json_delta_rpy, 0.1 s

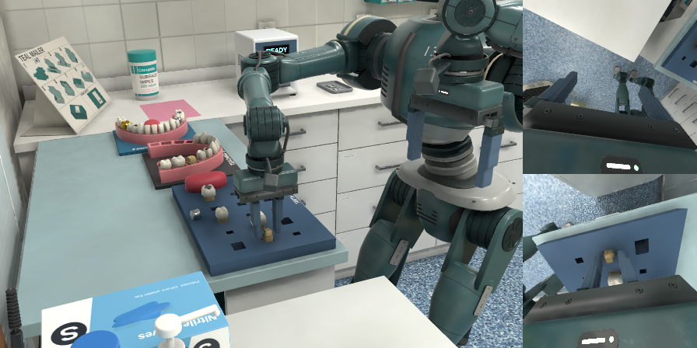R 512 33 49, 0 0 -100, 98 -21 0, 30. L 391 329 251, 0 0 -100, 0 -100 0, 110. Base. Camera 953 765 530, -47 -79 -40, -85 52 -3

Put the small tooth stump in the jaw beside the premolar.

{"right": {"grip": 0.00}}
